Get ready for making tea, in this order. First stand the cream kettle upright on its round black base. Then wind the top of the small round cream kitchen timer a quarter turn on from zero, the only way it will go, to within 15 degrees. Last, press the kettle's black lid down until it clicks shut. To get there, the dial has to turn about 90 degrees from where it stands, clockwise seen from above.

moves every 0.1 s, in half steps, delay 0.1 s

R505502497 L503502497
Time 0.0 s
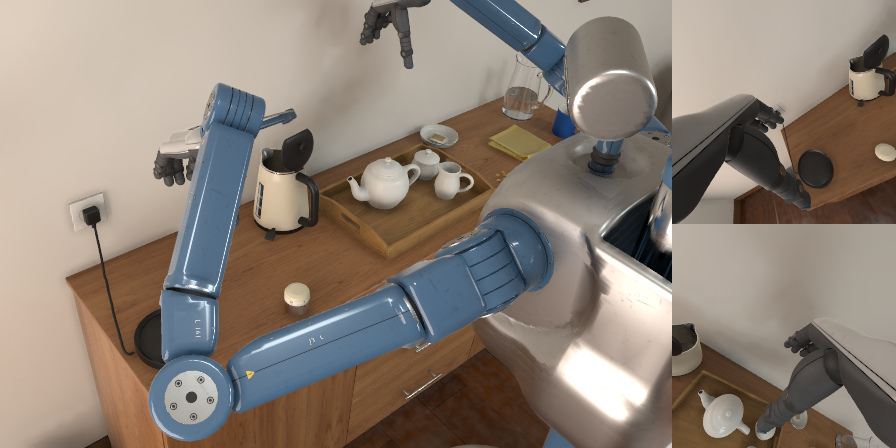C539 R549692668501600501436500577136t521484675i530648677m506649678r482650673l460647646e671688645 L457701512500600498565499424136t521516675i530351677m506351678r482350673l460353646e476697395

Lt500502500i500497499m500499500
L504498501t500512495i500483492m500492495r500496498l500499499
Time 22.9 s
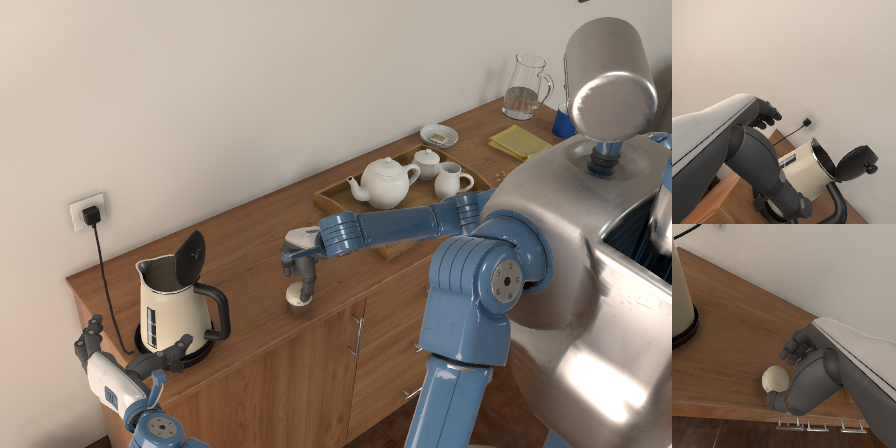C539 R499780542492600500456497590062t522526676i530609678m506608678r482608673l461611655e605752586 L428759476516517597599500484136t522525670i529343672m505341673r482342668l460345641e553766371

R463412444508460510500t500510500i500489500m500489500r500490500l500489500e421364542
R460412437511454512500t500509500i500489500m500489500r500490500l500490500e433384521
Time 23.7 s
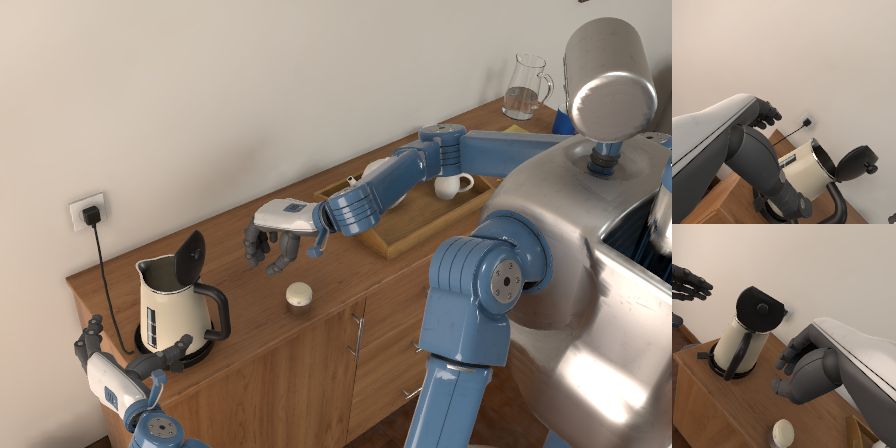C539 R480744517472596506413472542016t522548677i530585678m506585678r482586673l461588655e587715596 L428759476516517597599500484136t522525670i529343672m505341673r482342668l460345641e554766371

R459440435510452518500t500504498i500496499m500497499e471422496
R463458441509456514500t500501500i500499500m500499500e477454487
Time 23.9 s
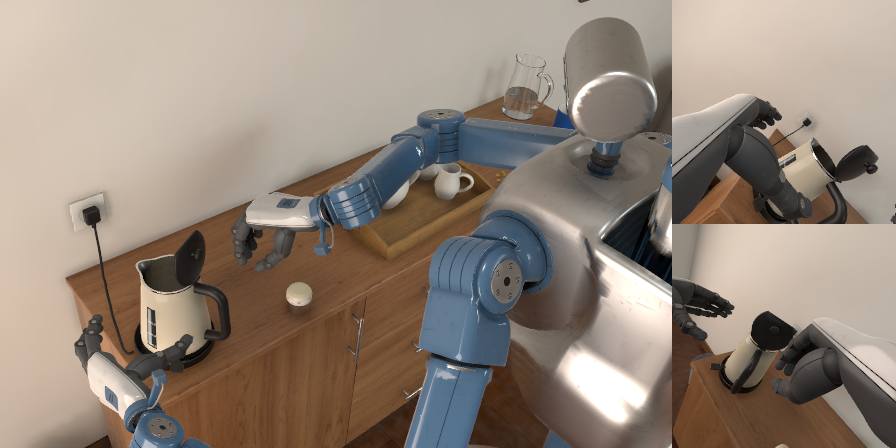C539 R475738510466594505409466525015t522548676i530583678m506584678r482585673l461587655e585705597 L428759476516517597599500484136t522525670i529343672m505341673r482342668l460345641e554766371

R466472448507462513500t500502499i500499499e481484479
R477484460503472512500t500507498i500497498m500498499e486498481
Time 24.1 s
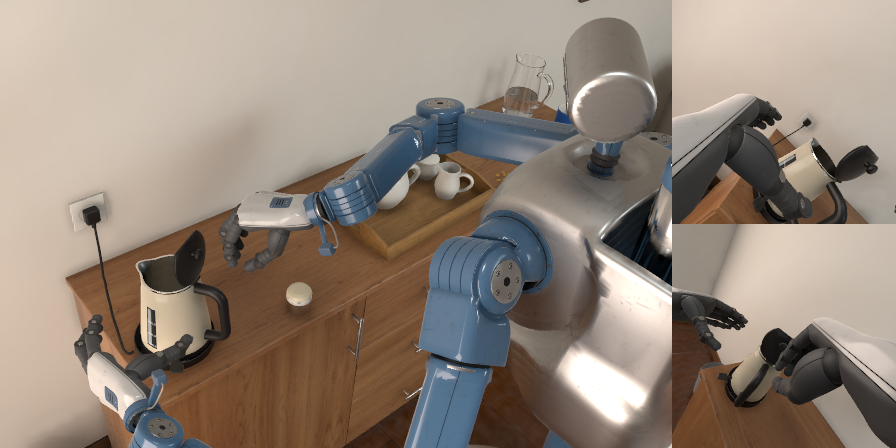C539 R472735506463593504408463514012t522549676i530582678m506583678r482585673l461587655e584703597 L428759476516517597599500484136t522525670i529343672m505341673r482342668l460345641e554766371

R486490474502482508500t500500501i500501500m500501500
R497494486499490504500m500501500
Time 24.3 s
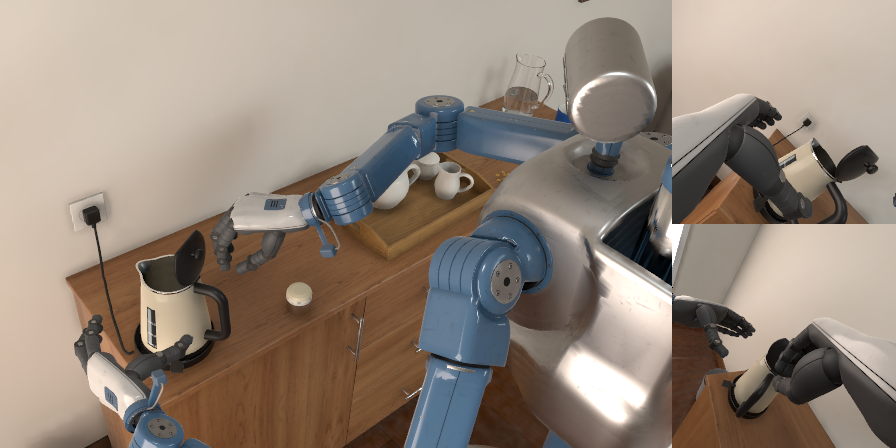C539 R469733502460592502409460504007t522553675i530581677m506582677r482585673l461587655e584701597 L428759476516517597599500484136t522525670i529343672m505341673r482342668l460345641e554766371

R501498494
hold
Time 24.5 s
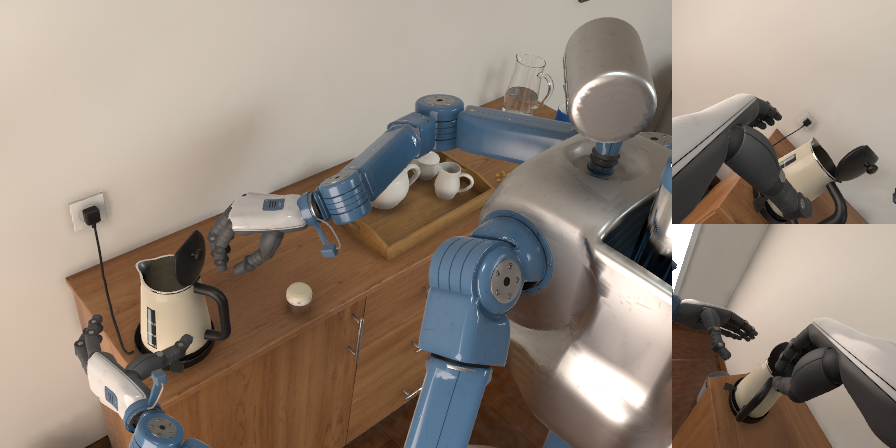C539 R468733501459591501409459503012t522550677i530583678m506583678r482585673l461587655e584701597 L428759476516517597599500484136t522525670i529343672m505341673r482342668l460345641e554766371

hold
R492502502500500502500
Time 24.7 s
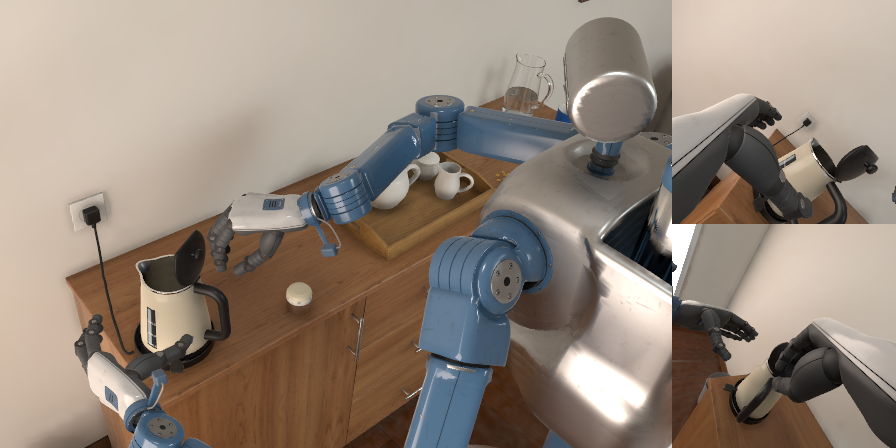C539 R468733501459591501409459503013t522549677i530583678m506583678r482585673l461587655e584701597 L428759476516517597599500484136t522525670i529343672m505341673r482342668l460345641e554766371

R477502507
R456502514
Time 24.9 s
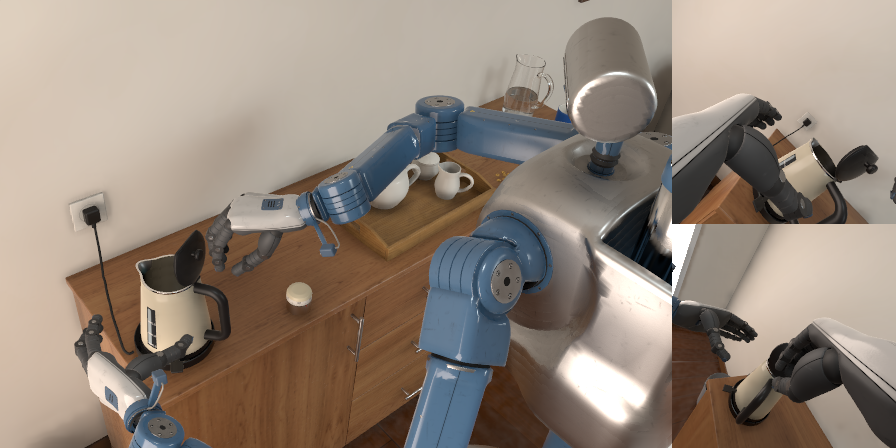C539 R466733502459591501409459503013t522549677i530583678m506584678r482584673l461587655e584701596 L428759476516517597599500484136t522525670i529343672m505341673r482342668l460345641e554766371

R443500519e474494465
R437498522
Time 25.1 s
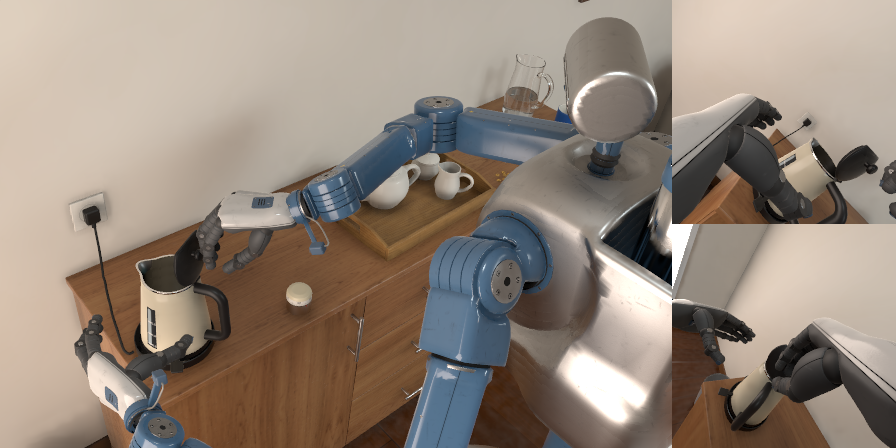C539 R459733504459591501409459503013t522549677i530583678m506583678r482584673l461587655e582700595 L428759476516517597599500484136t522525670i529343672m505341673r482342668l460345641e554766371

R438498524
R439506521
